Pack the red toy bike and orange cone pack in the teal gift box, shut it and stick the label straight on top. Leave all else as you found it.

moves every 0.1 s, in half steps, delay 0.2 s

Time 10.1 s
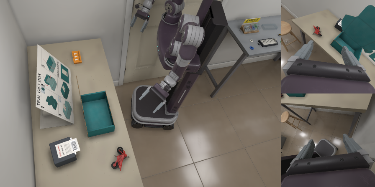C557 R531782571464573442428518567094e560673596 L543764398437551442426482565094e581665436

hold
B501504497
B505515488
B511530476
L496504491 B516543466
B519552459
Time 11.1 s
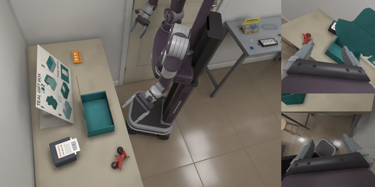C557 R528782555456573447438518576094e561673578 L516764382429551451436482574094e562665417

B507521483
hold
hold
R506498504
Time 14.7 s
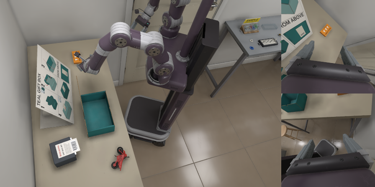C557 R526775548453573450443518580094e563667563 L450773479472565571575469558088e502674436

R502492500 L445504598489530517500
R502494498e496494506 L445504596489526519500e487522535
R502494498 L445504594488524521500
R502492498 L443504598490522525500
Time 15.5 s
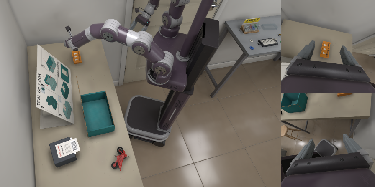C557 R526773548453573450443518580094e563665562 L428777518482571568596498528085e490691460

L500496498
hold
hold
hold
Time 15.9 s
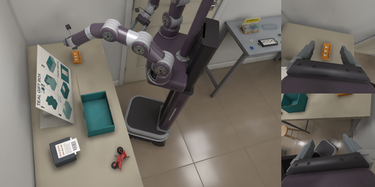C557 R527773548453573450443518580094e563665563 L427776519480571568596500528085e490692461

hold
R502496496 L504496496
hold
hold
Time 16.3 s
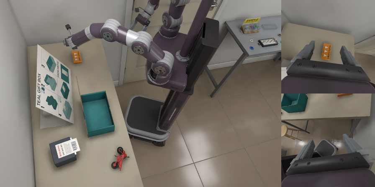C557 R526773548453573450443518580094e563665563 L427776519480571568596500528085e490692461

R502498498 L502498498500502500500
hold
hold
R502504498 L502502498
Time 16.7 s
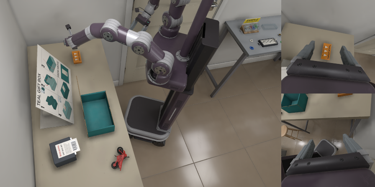C557 R526772548453573450443518580094e563665562 L427776519480571568596500528085e490692461

R502516498e498516506 L502514498e498516500
R502532498e495532508 L502532498e496530500
R502536498e495534508 L500536498e498536500
R502530498e498532502 L500530498e498532500
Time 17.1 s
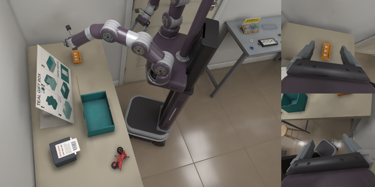C557 R527775548453573450443518580094e563666563 L427779519481571568596500527085e490693461

R502524498e502528498 L502524498e500526500
R502524498e500528500 L504526498e500528500
R502524498e500528500 L502524498e500528500
R502526500e498528502 L502526498e500530500
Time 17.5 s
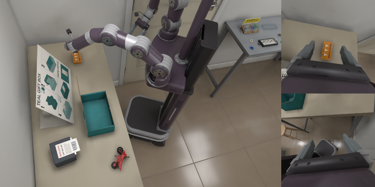C557 R527782548453573450443518580094e563673564 L427785518481571568596500527085e490700461

R500526500e500530500 L502526498e500528500
R500526498e500530500 L502526500e500528500
R502526498e500528500 L502524498e500528500
R502526498e500528500 L500524498e500528500
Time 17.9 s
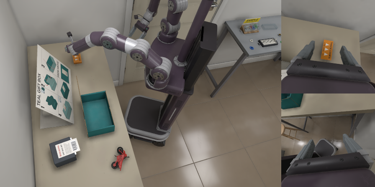C557 R526787548453573450443518580094e563678564 L427791518481571568596500527085e490706461

R502522498e502524498 L500520498e500526500
Re505514492 Le502518498
hold
hold
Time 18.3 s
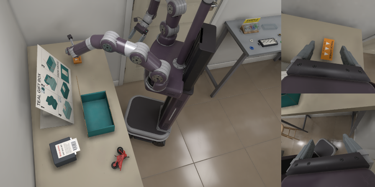C557 R527793548453573450443518580094e563684563 L427796519481571568596500527085e490711461

hold
hold
L505536510
L509570519
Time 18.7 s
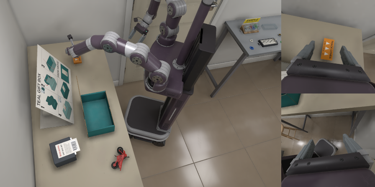C557 R527793548453573450443518580094e563684562 L427796518481571568596500527085e490712461

L506582523
L501570520
L499554512
L500540504
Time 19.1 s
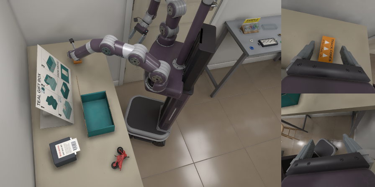C557 R527793548453573450443518580094e563685563 L428809522481571568596500527085e488721464

L500522500
hold
hold
L502496498502500500460
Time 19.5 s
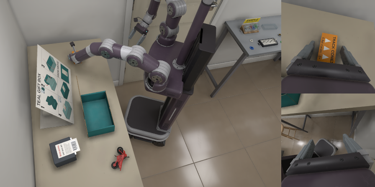C557 R527793548453573450443518580094e563685562 L427817524481571568596500527085e487729465

L502498498502500500460
L500498498500500500460
L502498498500500500460
L502498498500500500490
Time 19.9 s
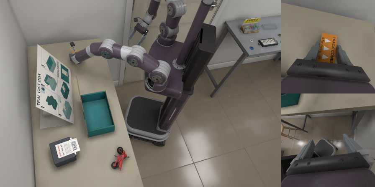C557 R527793548453573450443518580094e563685563 L427816524481570568596500527054e487729465

L502498500500500500490
L502498500500500500490
hold
hold
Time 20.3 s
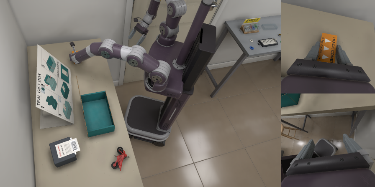C557 R527793548453573450443518580094e563685563 L427816524481571568596500527054e487729465

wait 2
L502454498
L504410494
L522394476500496500500
L539404455500492500500
L547416437498490500500
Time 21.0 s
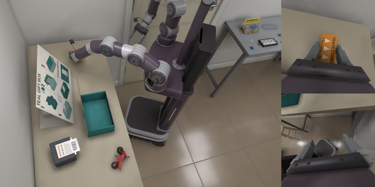C557 R526793548453573450443518580094e563685563 L427808523480570568596500528054e489722465

L547430427498490498500
L546450415500490498500
L543468403500490498500
L542480395498488498500
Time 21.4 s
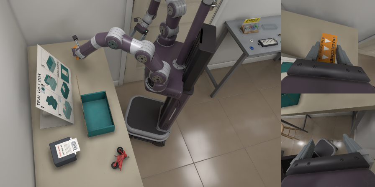C557 R527793548453573450443518580094e563685563 L436790512475570566594501535054e497700458

L542486389498488498500
L542490389498490498500
L542492389500490498500
L542492389500488500500
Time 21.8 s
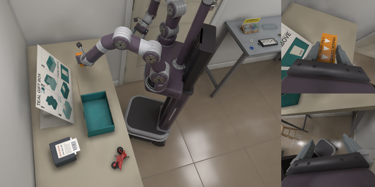C557 R527793548453573450443518580094e563685563 L444785491469570564590501543054e505690447

L540492387498488500500
L540490389498488498500
L542490389498488498500
L542490391500488500500
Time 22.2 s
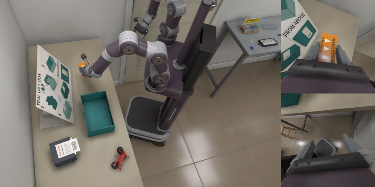C557 R527793548453573450443518580094e563685563 L452783469464570561587501550054e512685435

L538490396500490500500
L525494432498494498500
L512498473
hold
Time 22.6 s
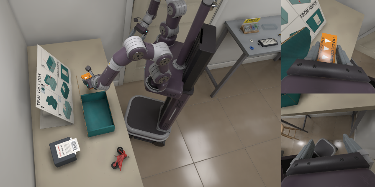C557 R527793548453573450443518580094e563685563 L459781449459570559583501556054e519682424

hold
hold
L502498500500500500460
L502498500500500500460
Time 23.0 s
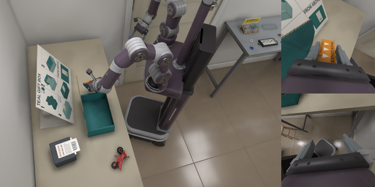C557 R527793548453573450443518580094e563685563 L461781443459571557582500558043e520681423

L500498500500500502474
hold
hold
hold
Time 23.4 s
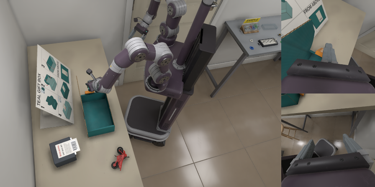C557 R527793548453573450443518580094e563685563 L461781443459571557582501558000e520681423

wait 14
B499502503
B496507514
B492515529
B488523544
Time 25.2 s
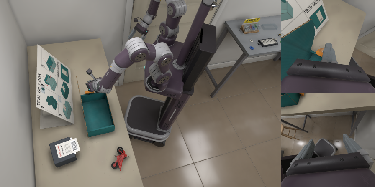C557 R526793547453573450443518580094e563685562 L461781442458571557581501558000e520681423

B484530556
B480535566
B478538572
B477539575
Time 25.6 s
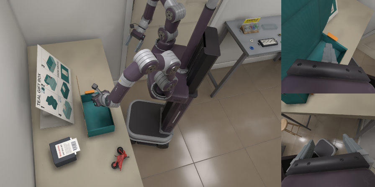C557 R521793528460573444433518571094e557685550 L471781414451571551573501569000e531681406

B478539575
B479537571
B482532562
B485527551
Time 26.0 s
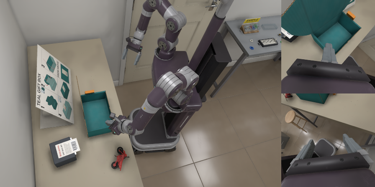C557 R520793499472573438420518558094e549685525 L492781378442571541558501581000e554681379

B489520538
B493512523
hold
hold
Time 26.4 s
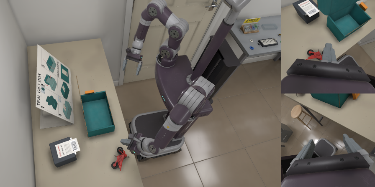C557 R523792475482573434412518544094e547685506 L514781351436571531545501589000e574681363

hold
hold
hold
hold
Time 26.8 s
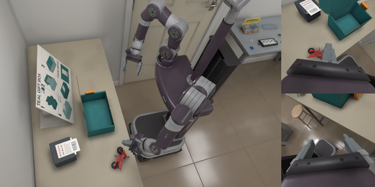C557 R522793475482573434412518543094e547685505 L515781351436571530544501590000e577681362

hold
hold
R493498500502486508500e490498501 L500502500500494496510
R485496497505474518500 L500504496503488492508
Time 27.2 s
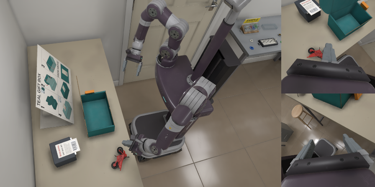C557 R522793474482573434412518543094e547685505 L515781351436571531544501590000e576681362

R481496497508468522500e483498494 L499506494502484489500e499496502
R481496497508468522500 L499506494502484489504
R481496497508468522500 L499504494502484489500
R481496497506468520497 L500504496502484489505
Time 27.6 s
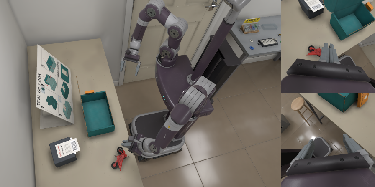C557 R520792474485573434405508530094e545684504 L515782350438573527538498593006e576681362

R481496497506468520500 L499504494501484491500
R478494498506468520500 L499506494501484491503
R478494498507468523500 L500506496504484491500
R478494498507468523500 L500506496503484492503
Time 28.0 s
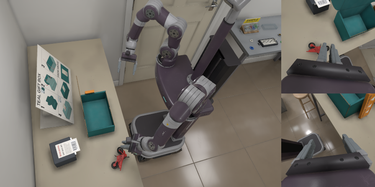C557 R515792473490575435401491504091e543685502 L514783349441578520525494597017e575680364

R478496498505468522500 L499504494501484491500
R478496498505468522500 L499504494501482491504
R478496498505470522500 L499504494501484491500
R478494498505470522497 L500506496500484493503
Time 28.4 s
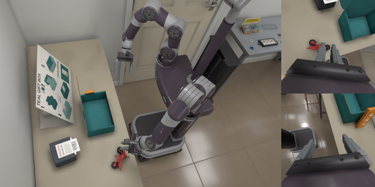C557 R510791472494576436405475480091e541685500 L513785347444582515513491599024e573679365

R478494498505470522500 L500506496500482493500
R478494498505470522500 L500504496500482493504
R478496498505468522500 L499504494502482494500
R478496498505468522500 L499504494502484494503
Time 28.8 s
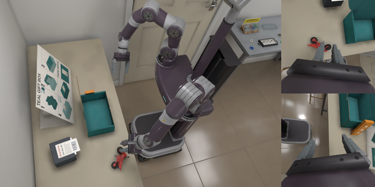C557 R505790471495578437417462459088e540686499 L513786346447585509500490599031e572679366

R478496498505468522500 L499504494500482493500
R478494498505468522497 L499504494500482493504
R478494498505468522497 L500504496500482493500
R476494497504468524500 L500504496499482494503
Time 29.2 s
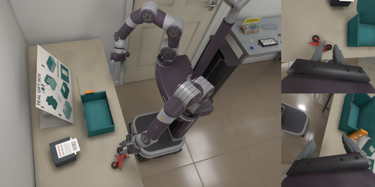C557 R500789471497579439436452440088e538687497 L512788345451587503487489599038e570678367

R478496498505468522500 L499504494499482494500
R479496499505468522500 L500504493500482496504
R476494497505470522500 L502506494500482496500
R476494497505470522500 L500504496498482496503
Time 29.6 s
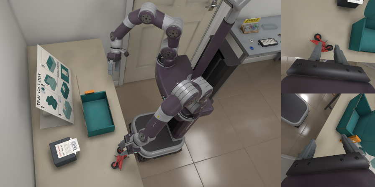C557 R495788470499581442461446426085e536688496 L512789344455589497473490596045e568678368

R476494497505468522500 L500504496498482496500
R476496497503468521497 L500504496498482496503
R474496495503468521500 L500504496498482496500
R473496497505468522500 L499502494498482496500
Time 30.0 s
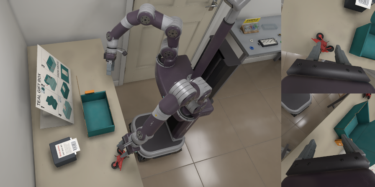C557 R489787469499583444488444418085e535688494 L512790343459591490461492592051e566678369

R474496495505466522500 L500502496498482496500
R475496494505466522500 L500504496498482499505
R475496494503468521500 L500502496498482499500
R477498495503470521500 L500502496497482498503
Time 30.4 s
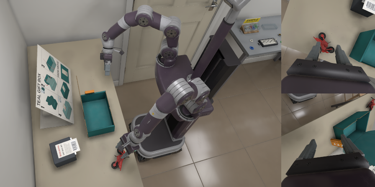C557 R484787468500584446517447417082e532690493 L511791342463592484449494586056e564678369

R480498494503468521500 L502504494497482498500
R481500493504466519497 L500504493497482498504
R479500491504466519500 L499504494497482498500
R479500491504468519500 L500504496496480500504
